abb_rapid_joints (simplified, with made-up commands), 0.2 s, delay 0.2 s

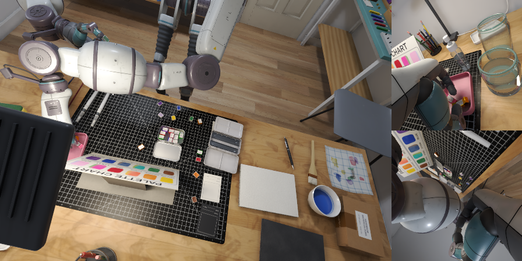R joints 19 59 -16 125 145 -47 84, 480 -131 229, 7 77 64, 8 63 -77, 4, tips 24 40 133, 27 74 135, 9 55 79. L joints 77 -1 -65 82 3 -106 87, 747 -183 29, 3 2 -100, -86 -50 -3, 12, tips 24 -35 133, 26 -81 135, 9 -55 87. Torso joints 420. Base. Camera 948 177 654, -49 5 -87, -21 96 17
T_ROB_R: MoveAbsJ [19.1,59.0,-16.0,124.8,145.5,-47.2,84.1], v10, fine, tool0;
T_ROB_R: g_MoveTo 3.6;
T_ROB_R: Set_thumb [24.4,40.3,132.7];
T_ROB_R: Set_index [26.8,73.7,135.1];
T_ROB_R: Set_middle [9.0,54.7,78.8];
T_ROB_L: MoveAbsJ [77.0,-1.4,-64.7,82.2,3.4,-105.8,87.2], v10, fine, tool0;
T_ROB_L: g_MoveTo 12.3;
T_ROB_L: Set_thumb [24.5,-35.3,133.1];
T_ROB_L: Set_index [26.1,-80.6,135.4];
T_ROB_L: Set_middle [9.0,-55.4,87.0];
Set_torso [420.5];
Set_base [0.0,0.0,0.0];

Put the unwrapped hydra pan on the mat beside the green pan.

T_ROB_R: MoveAbsJ [19.1,59.0,-16.1,124.8,145.4,-47.1,84.1], v10, fine, tool0;
T_ROB_R: g_MoveTo 0.0;
T_ROB_R: Set_thumb [25.2,46.0,130.1];
T_ROB_R: Set_index [27.8,67.9,132.5];
T_ROB_R: Set_middle [9.0,54.7,78.7];
T_ROB_L: MoveAbsJ [75.8,4.8,-61.1,94.7,6.4,-104.2,85.5], v300, fine, tool0;
T_ROB_L: g_MoveTo 11.1;
T_ROB_L: Set_thumb [24.5,-35.9,132.8];
T_ROB_L: Set_index [25.7,-80.8,135.6];
T_ROB_L: Set_middle [8.0,-54.4,93.0];
Set_base [0.0,0.2,0.0];
